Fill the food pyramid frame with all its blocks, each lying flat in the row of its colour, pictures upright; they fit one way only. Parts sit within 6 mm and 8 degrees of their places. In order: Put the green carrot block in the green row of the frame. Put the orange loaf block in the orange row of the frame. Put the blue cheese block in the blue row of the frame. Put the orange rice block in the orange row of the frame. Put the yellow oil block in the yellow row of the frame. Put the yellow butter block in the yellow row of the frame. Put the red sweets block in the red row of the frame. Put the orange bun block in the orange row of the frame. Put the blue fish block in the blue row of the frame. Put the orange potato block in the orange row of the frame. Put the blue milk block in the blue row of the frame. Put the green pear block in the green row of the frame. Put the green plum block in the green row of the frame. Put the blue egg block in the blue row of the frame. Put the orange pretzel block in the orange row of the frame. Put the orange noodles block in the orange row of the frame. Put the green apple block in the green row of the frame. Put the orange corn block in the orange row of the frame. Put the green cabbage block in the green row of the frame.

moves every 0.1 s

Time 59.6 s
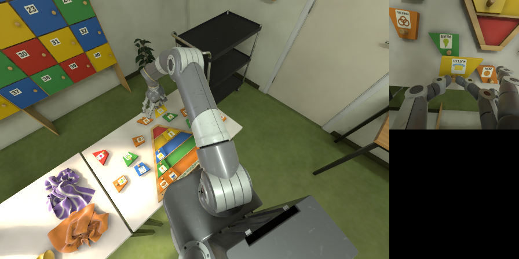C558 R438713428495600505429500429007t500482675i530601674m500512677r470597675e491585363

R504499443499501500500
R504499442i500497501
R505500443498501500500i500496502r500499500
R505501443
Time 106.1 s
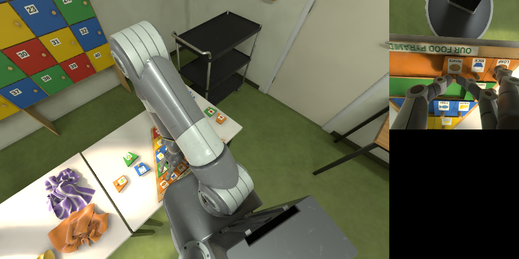C558 R475721330498600498429498430007t500484675i530597676m500514677r470595676e470553329

R501504500
R500505500
R500506500
R500505500
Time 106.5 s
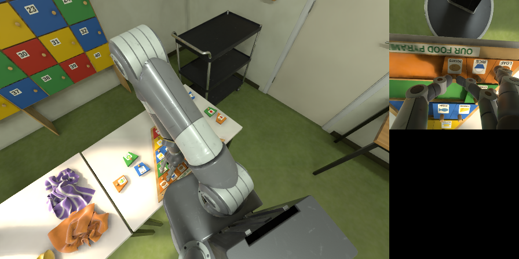C558 R475724330498600498429498430007t500484675i530597676m500514677r470595676e469556331

R499505499
hold
hold
hold
R500500500t500516493m500474487
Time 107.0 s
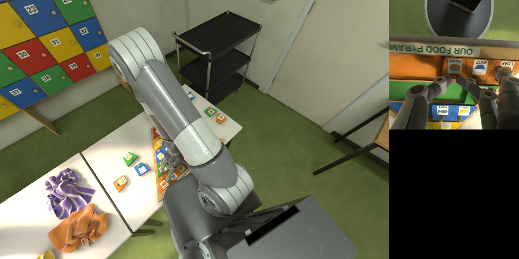C558 R475725330498600498429498430007t500484675i530597676m500514677r470595676e467557331

R500501500t500507498m500489496
Rt500499500m500501500
R500500500t500498500m500502500
R500495500t500497500m500502500
R499489500t500496500m500503500
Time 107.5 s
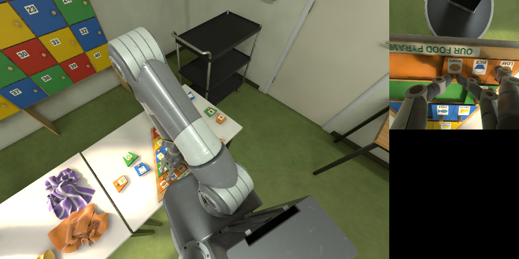C558 R475724330498600498429498430012t500482675i530597676m500517678r470595676e468556330

R496481500t500491500i500511494m500508500r500512494
R488477500501501500500i500516490m500508500r500519489
R471480499501503500500t500494501i500516490r500519489
R453485498500503500500i500514490r500516489
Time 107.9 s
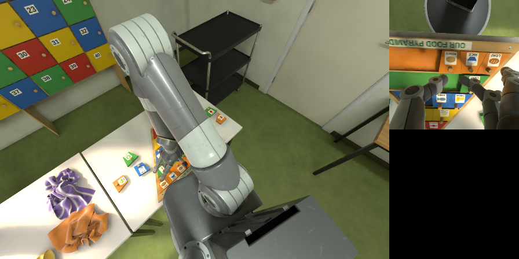C558 R468715330498600500427498431027t500474675i530611668m500524678r470611667e473548325

R442492499500504499500i500512490r500512491
R437498499500505499500t500499500i500509492r500508493
R435500498500505500500i500506495m500501501
R435500498500504500500r500502498
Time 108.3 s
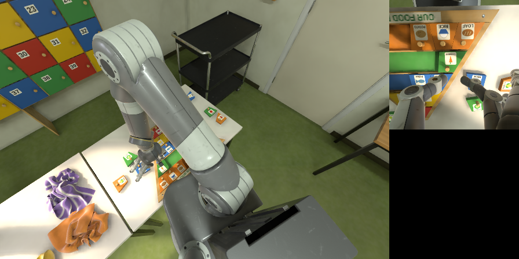C558 R441713329499600500423499437029t500472676i530623658m500525678r470621660e467549320

R440501498500504500500r500505496
R448503498500504500500r500505496
R465508499r500503497
R482513500501501501500
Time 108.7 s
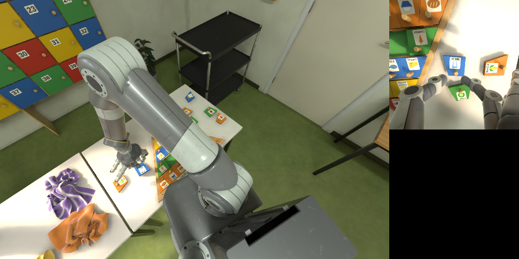C558 R419715328500600500420500440031t500472676i530625657m500526679r470624657e458555318

R494514501r500501499
R499511500r500503497
hold
R501501500
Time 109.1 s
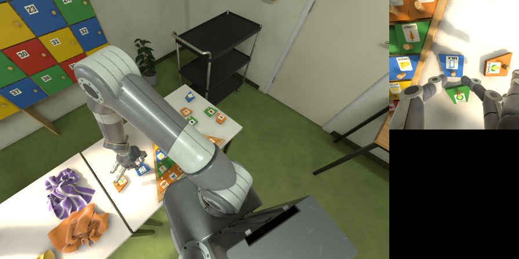C558 R417720328500600501419500441031t500472676i530624657m500526678r470623659e454559318

R501500500500500500500
hold
R500501500t500504500m500495499r500502498
R500505500t500505500m500494499
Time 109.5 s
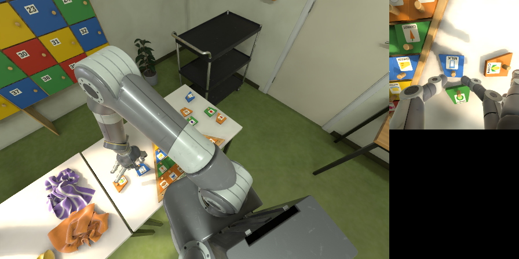C558 R417720328500600501419500441029t500473676i530624657m500525678r470622659e454559318

R500509501m500494500
R500513501t500505500m500495500r500503497
R500514501t500505500m500496500
R501511500t500505500m500495500
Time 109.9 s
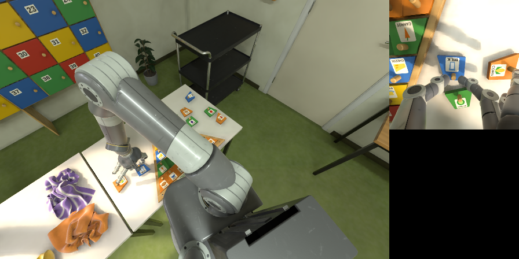C558 R417725329500600500419500441017t500479676i530624657m500518678r470621660e452563319

R500506500t500505500m500495500
R500503500t500505500m500495500
Rt500500501m500499500
Rt500507497i500497502m500488495r500502498
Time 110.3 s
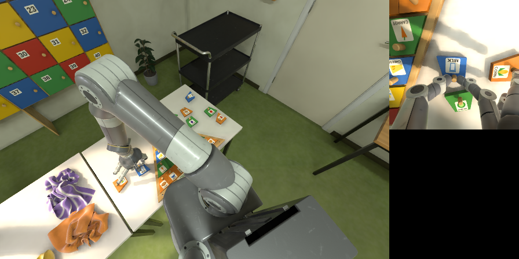C558 R417727329500600501419500441010t500482676i530624657m500515679r470621661e451565319

Rt500515493i500493506m500476488r500499501
Rt500521489i500493506m500468482r500495504
Rt500520490i500492506m500469483r500493506
R500498500t500520491i500492506m500469484r500492506
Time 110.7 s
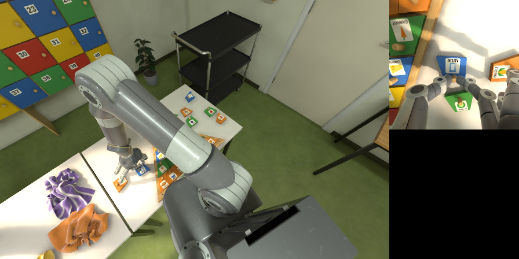C558 R417727329500600501419500441007t500484675i530615664m500514677r470615665e451565319

R500493500i500492506r500493505
R501486500i500492505
R504478503i500492505r500499501
R509473507i500492505
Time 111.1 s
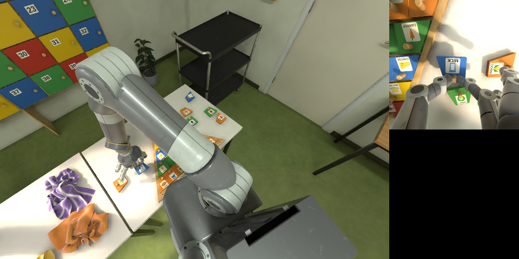C558 R419719329499600501419500441007t500484675i530606671m500514677r470607671e454560318

R520476518499498500500i500492505
R531482528499497500500
R539491535499497500500
R542497538500497500500
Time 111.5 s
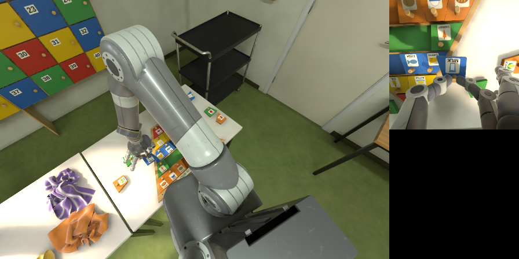C558 R433713342499600500422499437007t500484675i530599675m500514677r470608670e467553326

R543500539500497500500
R544500539499497500500
R544500539499497500500
R543500538500497500500
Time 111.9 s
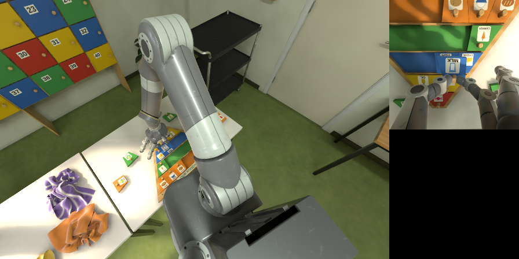C558 R452713359498600499425498434007t500484675i530599675m500514677r470608670e483553338

R540502536500497499500
R535504532500497499500
R523510522
R512515510
